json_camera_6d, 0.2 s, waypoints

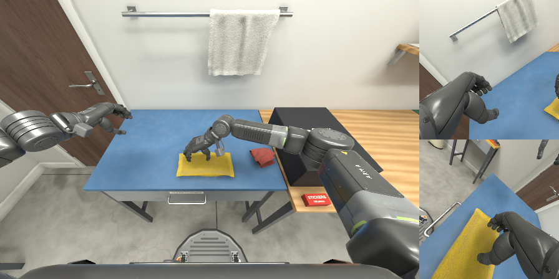R -51 89 648, 1 66 75, -100 1 0, 69, tips 15 5 125, 21 89 125, 4 89 125, -13 89 122, -28 91 108. L -311 -58 514, 24 30 92, -15 95 -27, 46, tips 15 -16 125, 21 -77 126, 4 -78 126, -12 -78 122, -28 -80 110. Base. Head 0 48. Camera 773, 0 -66 -75
{"right": {"position": [-0.051, 0.089, 0.648], "rotation": [0.005, 0.754, -0.656, -1.000, 0.007, 0.001], "gripper": 0.069, "thumb": [0.015, 0.005, 0.125], "index": [0.021, 0.089, 0.125], "middle": [0.004, 0.089, 0.125], "ring": [-0.013, 0.089, 0.122], "little": [-0.028, 0.091, 0.108]}, "left": {"position": [-0.311, -0.058, 0.514], "rotation": [0.960, 0.070, -0.272, -0.147, 0.951, -0.273], "gripper": 0.046, "thumb": [0.015, -0.016, 0.125], "index": [0.021, -0.077, 0.126], "middle": [0.004, -0.078, 0.126], "ring": [-0.012, -0.078, 0.122], "little": [-0.028, -0.080, 0.110]}, "base": [0.000, 0.000, 0.000], "head": [-0.002, 0.838]}

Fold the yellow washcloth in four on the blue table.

{"right": {"position": [-0.030, 0.088, 0.647], "rotation": [0.005, 0.753, -0.658, -1.000, 0.008, 0.002], "gripper": 0.069, "thumb": [0.015, 0.006, 0.125], "index": [0.021, 0.089, 0.125], "middle": [0.004, 0.089, 0.125], "ring": [-0.013, 0.089, 0.122], "little": [-0.028, 0.091, 0.108]}, "left": {"position": [-0.311, -0.058, 0.514], "rotation": [0.960, 0.070, -0.272, -0.147, 0.951, -0.273], "gripper": 0.046, "thumb": [0.015, -0.016, 0.125], "index": [0.021, -0.078, 0.126], "middle": [0.004, -0.078, 0.126], "ring": [-0.012, -0.078, 0.122], "little": [-0.028, -0.080, 0.110]}, "base": [0.000, 0.000, 0.000], "head": [-0.002, 0.838]}
